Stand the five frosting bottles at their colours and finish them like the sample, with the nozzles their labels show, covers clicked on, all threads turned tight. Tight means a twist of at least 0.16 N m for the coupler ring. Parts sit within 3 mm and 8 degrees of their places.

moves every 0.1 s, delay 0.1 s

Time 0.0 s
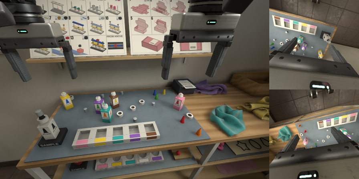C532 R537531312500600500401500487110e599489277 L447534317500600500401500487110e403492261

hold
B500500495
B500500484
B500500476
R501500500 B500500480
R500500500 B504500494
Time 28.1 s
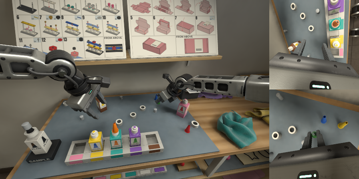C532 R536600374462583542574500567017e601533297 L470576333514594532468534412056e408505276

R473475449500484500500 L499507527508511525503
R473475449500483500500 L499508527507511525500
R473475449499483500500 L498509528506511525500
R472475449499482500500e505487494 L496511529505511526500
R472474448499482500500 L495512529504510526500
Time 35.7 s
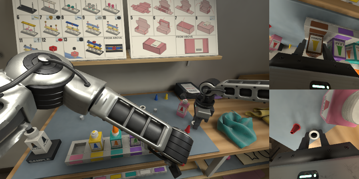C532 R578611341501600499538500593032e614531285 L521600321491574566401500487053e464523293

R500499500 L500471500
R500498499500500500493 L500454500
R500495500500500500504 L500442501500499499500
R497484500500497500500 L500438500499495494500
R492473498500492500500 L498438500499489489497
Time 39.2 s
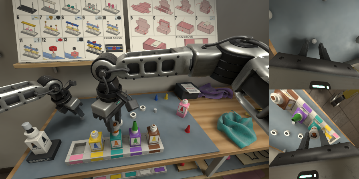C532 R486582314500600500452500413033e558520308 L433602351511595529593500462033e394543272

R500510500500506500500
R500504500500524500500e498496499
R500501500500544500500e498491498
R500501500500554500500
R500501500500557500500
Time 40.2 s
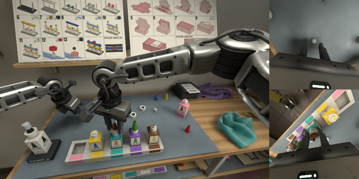C532 R486585314500600500416500554033e556514307 L433602351511595529593500462033e394543272

R500501500500557500500
R500501500500557500500e497489496
R501501500500556500500
R501501500500556500500
R500501500500557500500
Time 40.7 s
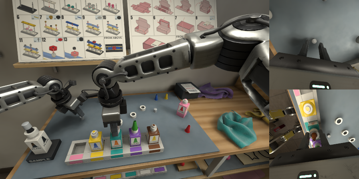C532 R486585314500600500495500600033e555510305 L433602351511595529593500462033e394543272

R500501500500557500500e494486494
R500501500500557500500
R501501500500557500500
R501501500500557500500
R500501500500557499500
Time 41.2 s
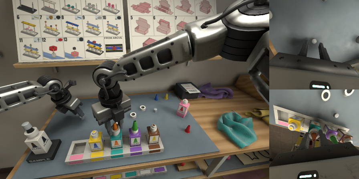C532 R486585314499600500585501552033e553504303 L433602351511595529593500462033e394543272

R500501500500556499500
R501501500500556499500e490484490
R501501500500557500500
R501501500500557500500
R500501500500557499500
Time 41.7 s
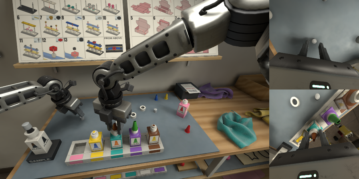C532 R486585314499600500587501451033e548496298 L433602351511595529593500462033e394543272

R500501500500557499500
R501501500500553499500
R501501500500533500500
R501501500500507500514
R500501500500477499500
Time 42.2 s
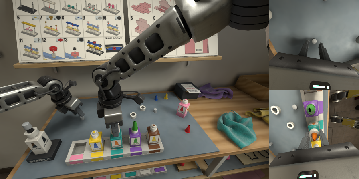C532 R486585314499600500525500403038e543490292 L433602351511595529593500462033e394543272

R500500500500453499500
R500499501500442500500
R500500501500441500500
R500500500500441500500
R499500500500441500500
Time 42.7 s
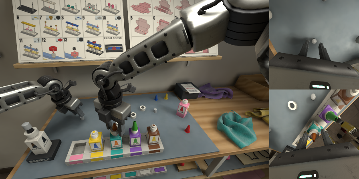C532 R486585314500600500591500458047e548496297 L433602351511595529593500462033e394543272

R500500500500441500500e508513508
R500500500500441500500
R500500500500441500500
R500500500500441500500
R500500500500441500500
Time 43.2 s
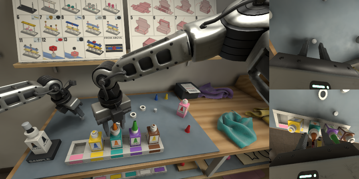C532 R486585314500600500570500571047e553505303 L433602351511595529593500462033e394543272

R500500500500441500500e505511505
R500500500500441500500
R500500500500441500500
R500501500500441500500
R500501500500441500500e502508503
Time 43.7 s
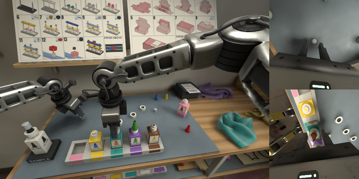C532 R486585314500600500478500598047e555511306 L433602351511595529593500462033e394543272

R500500500500441500500
R500499500500441500500
R500500500500441500500
R500501500500441500500
R500500500500441499500
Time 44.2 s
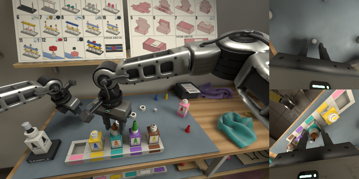C532 R486585314500600500401500514047e557517308 L433602351511595529593500462033e394543272

R500500500500441499500e500504501
R500500500500441500500
R500500500500441500500
R500500500500441500500
R499500500500445500481
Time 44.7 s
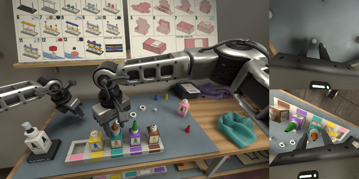C532 R486585314500600500444500417047e558521309 L433602351511595529593500462033e394543272

R500500500500466500500
R500500500500488500500
hold
R500500500500500500493
hold
R500500500500500500504
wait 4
R500500500500524500500e499494499
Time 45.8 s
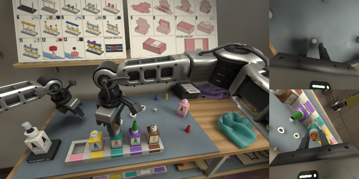C532 R486585314500600500471500404033e558523309 L433602351511595529593500462033e394543272

R500500500500549500500
R500500500500558500500
R500500500500559500500
R500500500500560500500e498491498
R501500501500559500500
